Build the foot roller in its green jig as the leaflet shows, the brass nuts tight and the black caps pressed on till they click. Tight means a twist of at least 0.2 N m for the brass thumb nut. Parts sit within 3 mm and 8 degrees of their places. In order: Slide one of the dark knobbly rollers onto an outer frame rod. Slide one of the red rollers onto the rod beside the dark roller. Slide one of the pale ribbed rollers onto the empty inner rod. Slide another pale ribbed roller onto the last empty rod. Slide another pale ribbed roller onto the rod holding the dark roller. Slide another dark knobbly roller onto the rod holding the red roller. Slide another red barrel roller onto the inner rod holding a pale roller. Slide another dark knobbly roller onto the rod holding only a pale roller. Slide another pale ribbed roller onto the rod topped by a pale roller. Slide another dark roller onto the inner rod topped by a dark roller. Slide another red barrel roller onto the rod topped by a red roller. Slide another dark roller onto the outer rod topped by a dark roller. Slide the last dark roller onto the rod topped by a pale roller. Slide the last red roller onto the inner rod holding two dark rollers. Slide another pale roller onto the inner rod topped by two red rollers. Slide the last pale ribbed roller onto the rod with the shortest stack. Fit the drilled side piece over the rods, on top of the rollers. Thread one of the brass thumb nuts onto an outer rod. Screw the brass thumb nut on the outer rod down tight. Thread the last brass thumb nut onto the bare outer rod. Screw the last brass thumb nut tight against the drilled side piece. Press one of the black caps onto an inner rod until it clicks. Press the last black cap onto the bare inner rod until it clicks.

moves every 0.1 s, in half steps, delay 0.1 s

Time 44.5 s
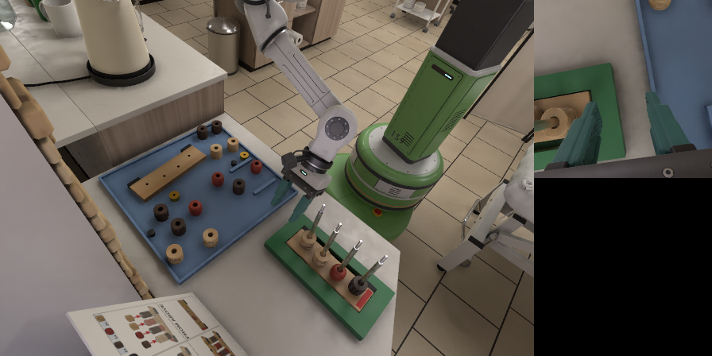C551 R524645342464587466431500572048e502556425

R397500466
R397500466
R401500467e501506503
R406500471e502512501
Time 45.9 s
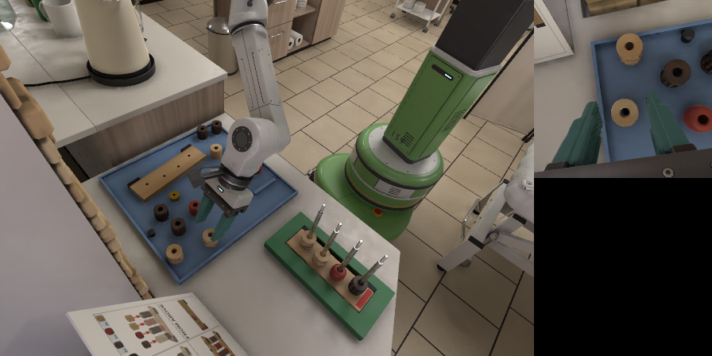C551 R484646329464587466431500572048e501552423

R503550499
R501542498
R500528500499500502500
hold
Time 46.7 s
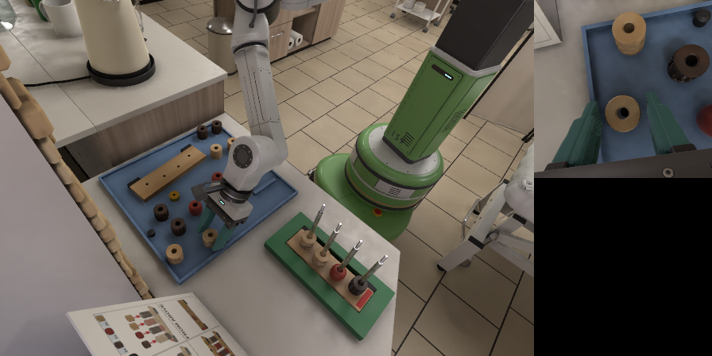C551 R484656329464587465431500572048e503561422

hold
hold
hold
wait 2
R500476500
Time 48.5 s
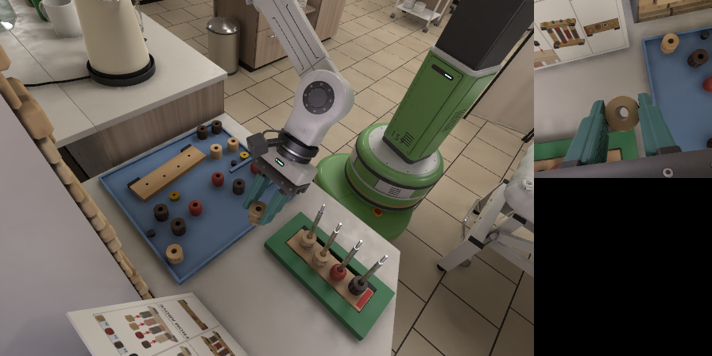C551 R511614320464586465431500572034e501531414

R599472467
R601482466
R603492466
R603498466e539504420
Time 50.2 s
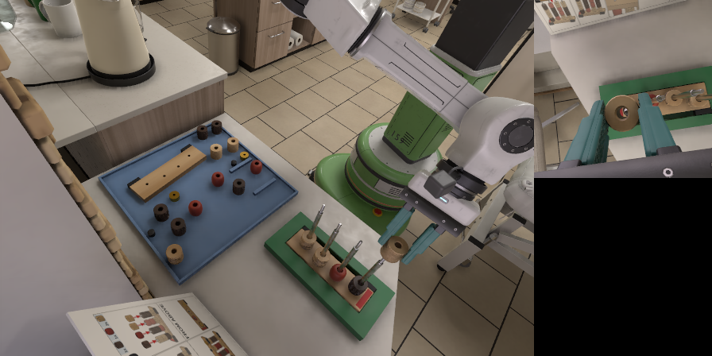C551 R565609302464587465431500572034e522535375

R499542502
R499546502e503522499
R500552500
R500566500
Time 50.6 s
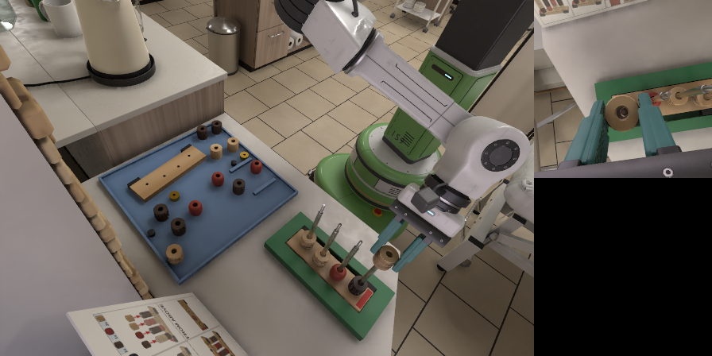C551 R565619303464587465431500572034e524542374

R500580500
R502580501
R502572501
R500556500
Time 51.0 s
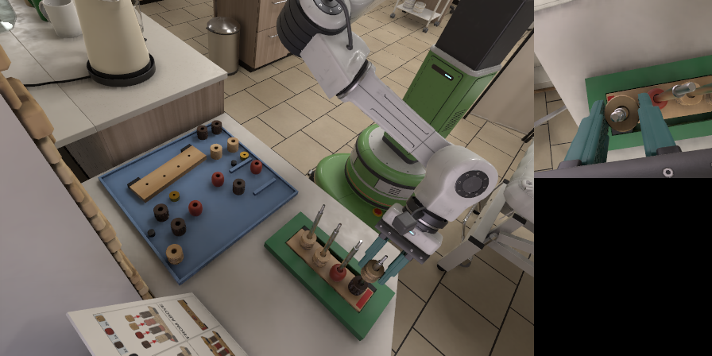C551 R565634302464587466431500572034e525550373

R500540500500500500510
R500520500498500499505
Re500498500
hold
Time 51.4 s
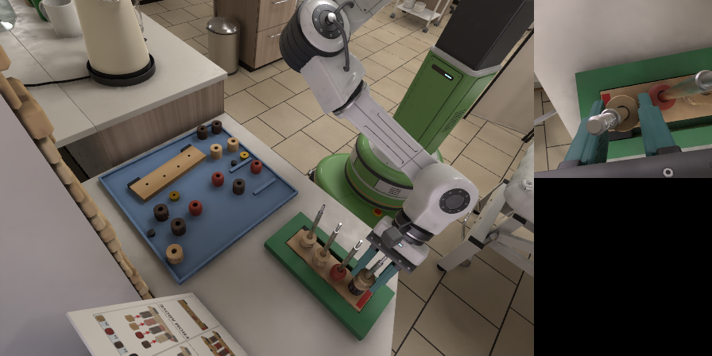C551 R565643302464586465431500572041e527556373

R502498501
hold
hold
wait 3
R516488516
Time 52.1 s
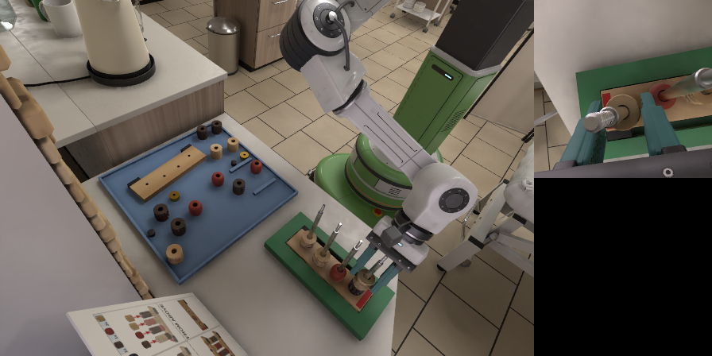C551 R565643302464586465431500572039e527556373

R533478533
R546468550
R547464559
R521472560
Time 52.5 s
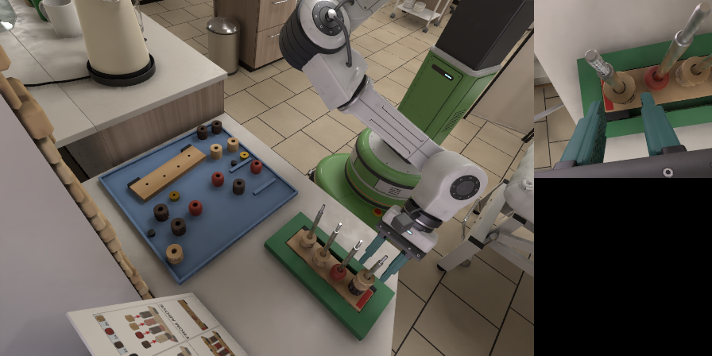C551 R571639309464586465431501572039e527555373

R486486559502500501509e472486526
R447502560e453484549
R422510559e439484572
R409514561e436486586
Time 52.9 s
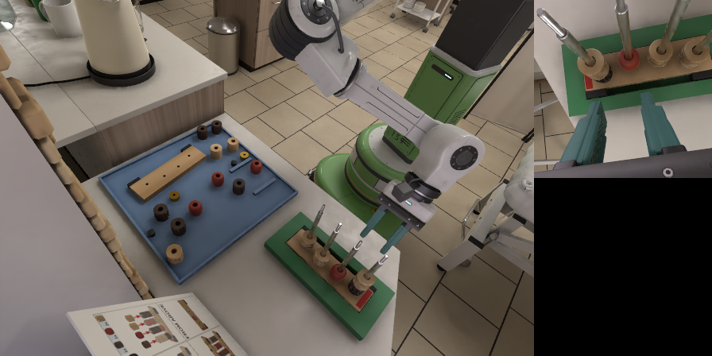C551 R569635321464586465431500572039e521553379

R406514562e441482590
R406514562e447478591
R404514562e449492609
R406514562e455514628
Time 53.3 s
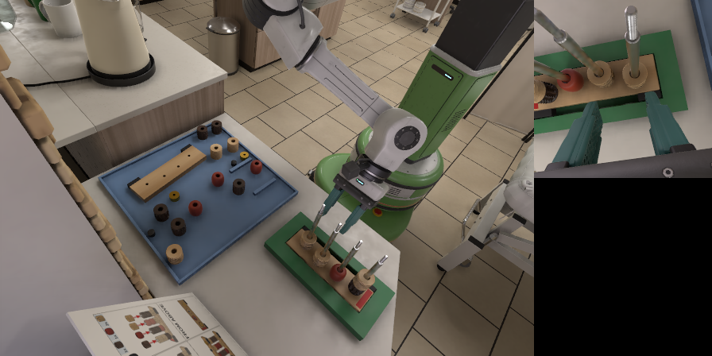C551 R550638334464586465431500572048e508549398

R406514562e464522638
R406514562500500500500e478528641
R404514562e488520638
R406514562e501522630
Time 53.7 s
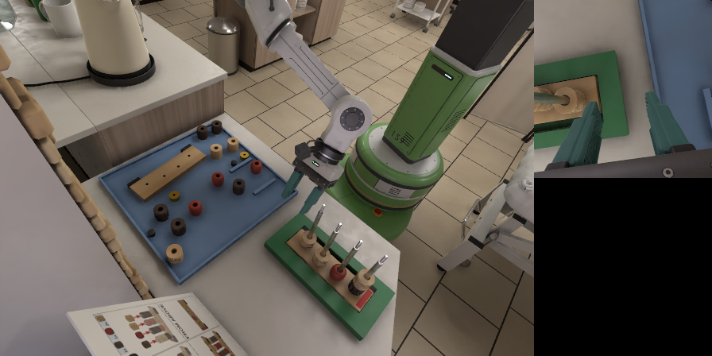C551 R527642349464587465431500572048e501554433

R406512562e507510619
R407512560e514510611
R414512557e514498588
R431510546e510488563
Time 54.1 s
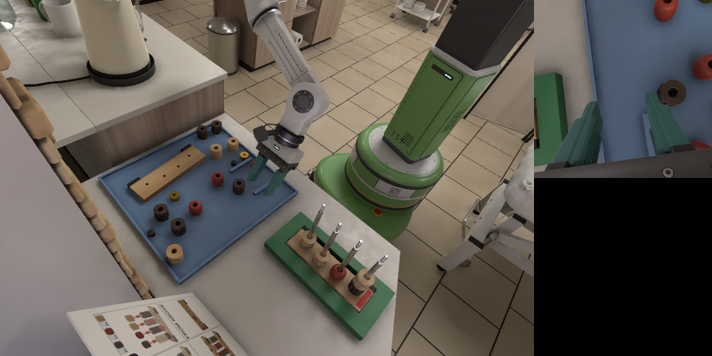C551 R510644360464587465431500572048e502556451

R451506531e510498544
R475504517e508506526
hold
R500498500
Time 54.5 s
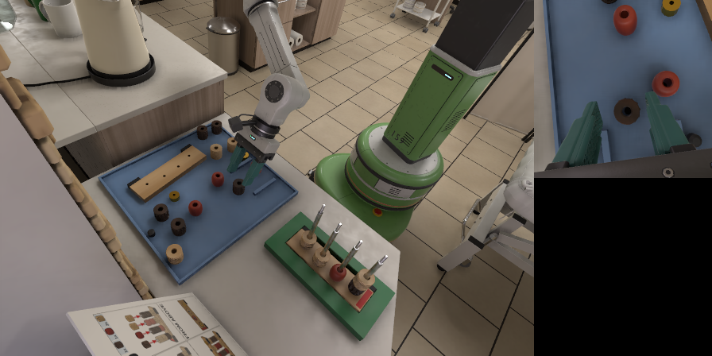C551 R499646368464587465431500572048e504555462

hold
hold
R500522500
R500544500
R503552499
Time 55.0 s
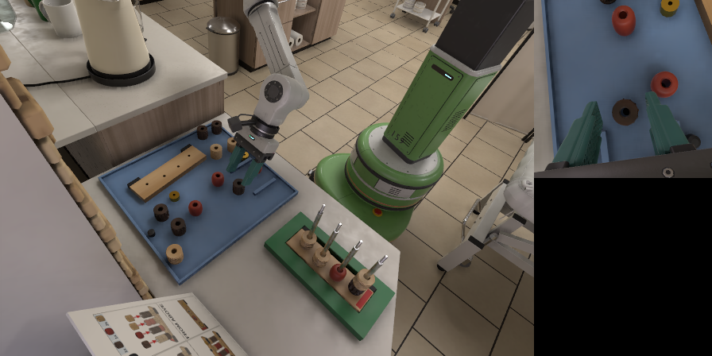C551 R498647368464586465431500572048e504556462

R503542499e516546503
R500526500e514534509
Re507516505
R500500500
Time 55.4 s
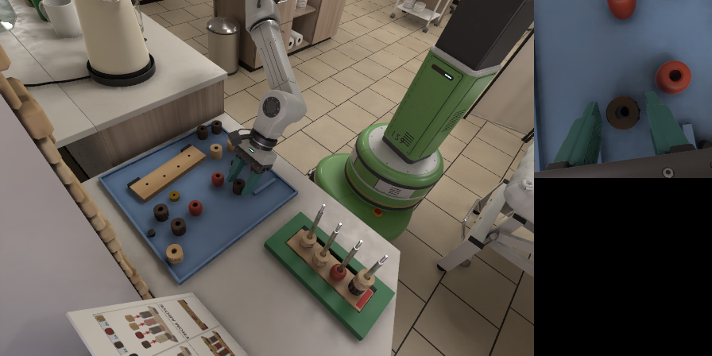C551 R499656368464587465431500572048e507565462

R502498501500500500475
hold
hold
hold
hold
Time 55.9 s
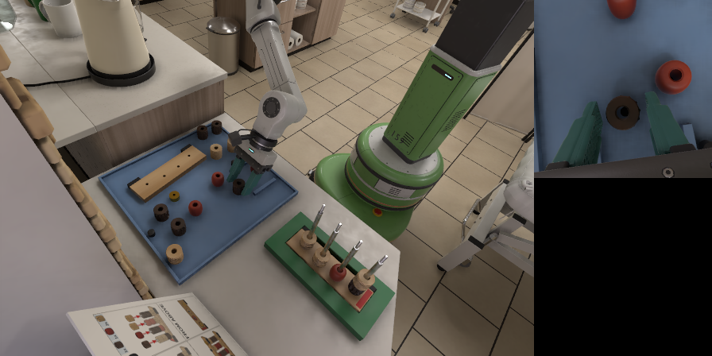C551 R499656368464587465431500572048e507565462

hold
hold
hold
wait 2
R500478500
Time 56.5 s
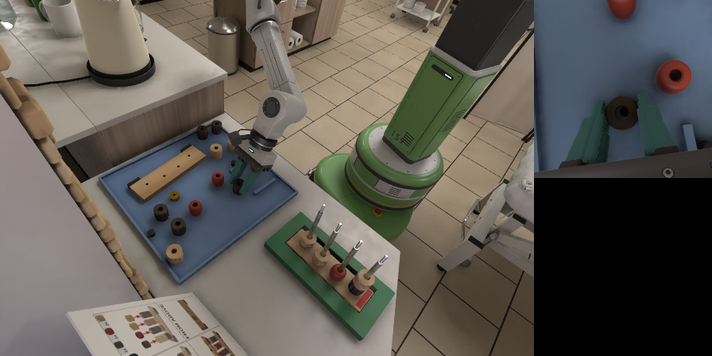C551 R499656368464587465431500572032e507565462

R500452500
R501426496
R507412492
R520406479
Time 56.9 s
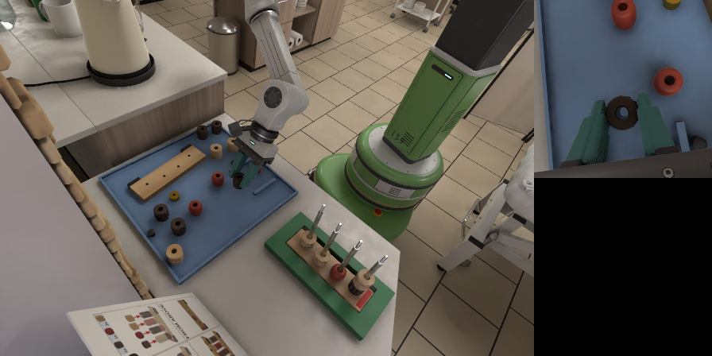C551 R499645367464586465431500572032e504555462

R533410467500498500500
R543416456
R548422449501498498500
R553428445501496498500
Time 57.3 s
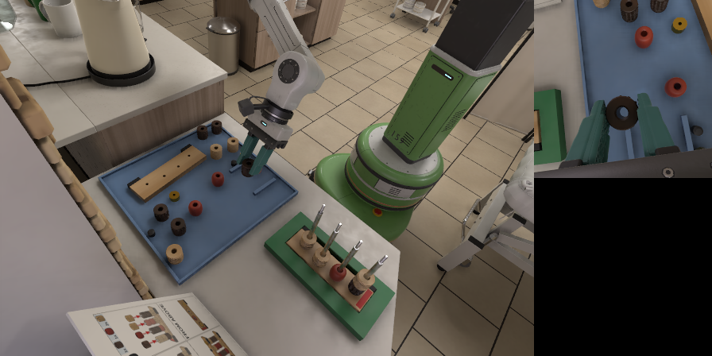C551 R505628361464586464430500571032e501546457

R557434441500496500500
R560440436
R564448433500498500500
R567460430500496500500
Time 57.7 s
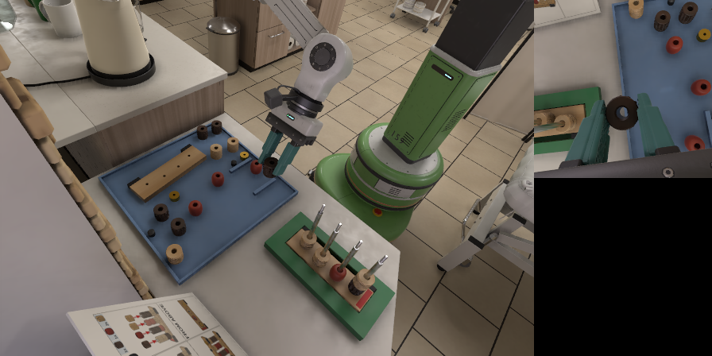C551 R518613347466587464428501570032e498538437

R569470429500496500500
R571480425500496500500
R573488424500496500500
R573496424500494500500
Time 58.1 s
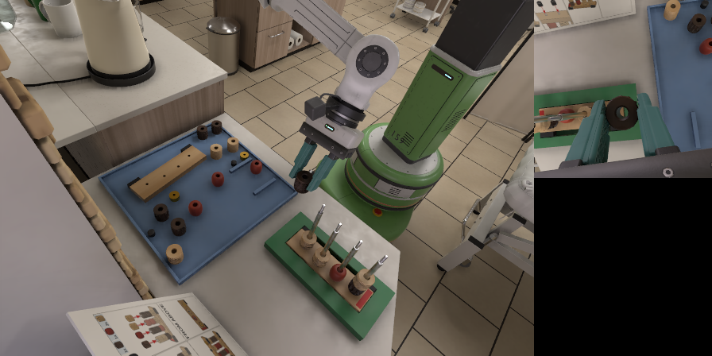C551 R531608334466587463427500568032e500538421

R573502424
R570502427500496500500
R566502432
R552500448498498499500
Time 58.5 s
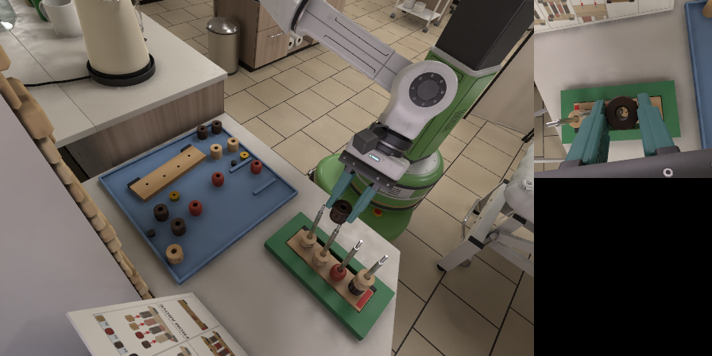C551 R547608318468587462424500565032e507540399

R539500463498498499500
R519500481
hold
hold
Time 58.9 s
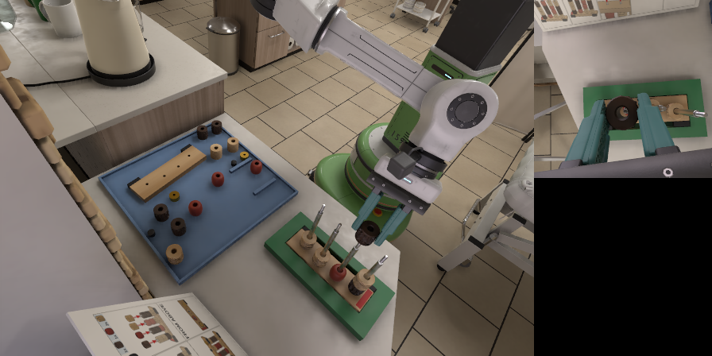C551 R555608309468587462424501565032e512542389

hold
hold
R500514500
R499530502
R499542502
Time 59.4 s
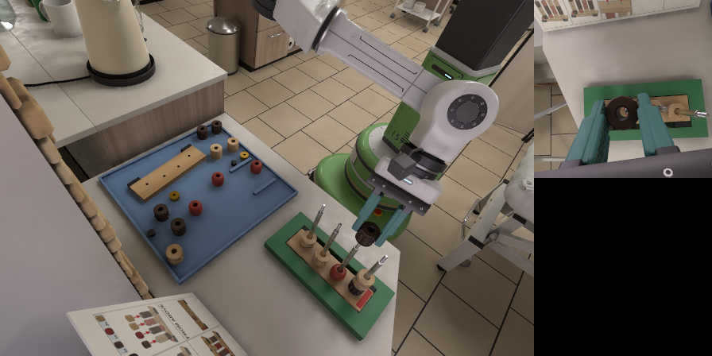C551 R555609309468587462424501565032e512543389

R502544501
R502546501
R500550500e508524494
R500566500
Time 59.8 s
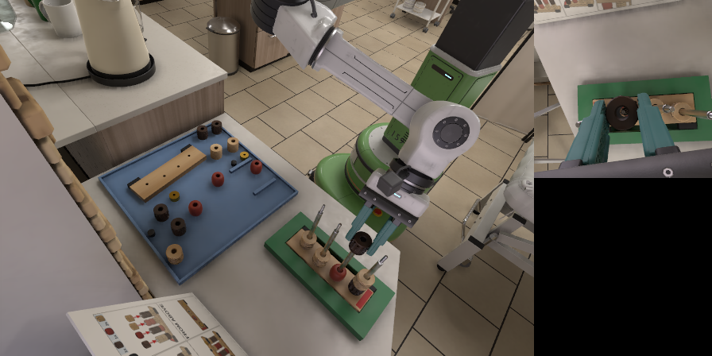C551 R555618309468587462424501565032e513549389

R500578500
R500580500
R500572500
R502556501
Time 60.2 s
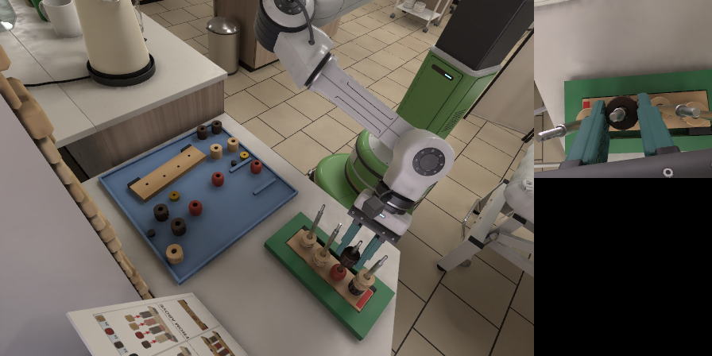C551 R555634309468587462424500565032e515557389

R501538503500498500510
R500518500500498500506
R500506500
hold
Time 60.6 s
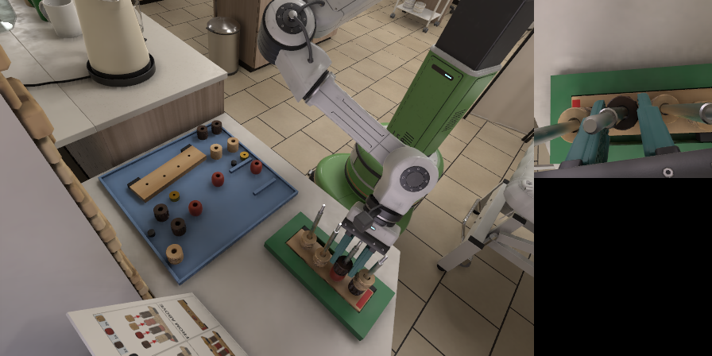C551 R555643309469587461423501564036e517563389

hold
hold
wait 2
R515488518
R529478538
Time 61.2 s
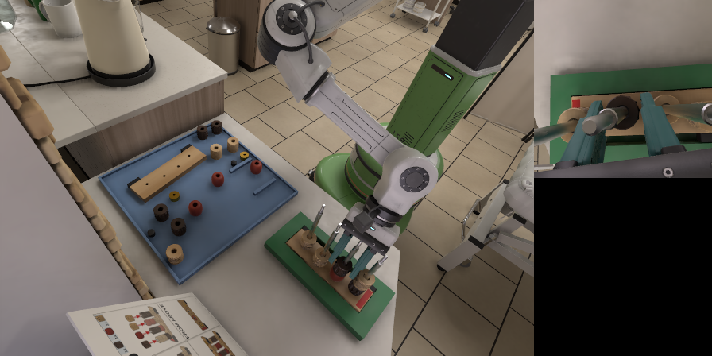C551 R555643309469587461423501564038e517563389

R541468557
R542464568500502500510
R519474572
R486488576e471488547
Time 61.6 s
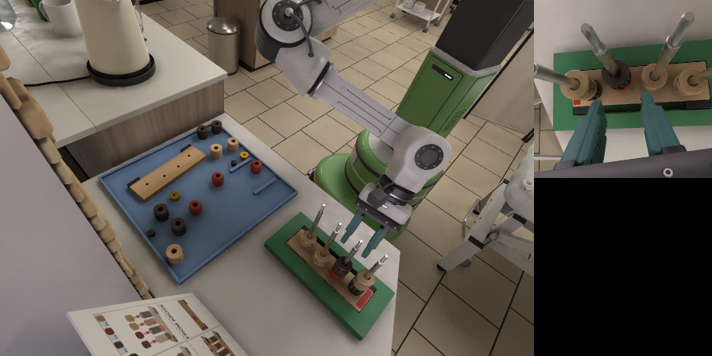C551 R563636322469587461423501564038e514562393

R453502579502504501500
R434512581
R423516581500504500500
R422516583500504500500
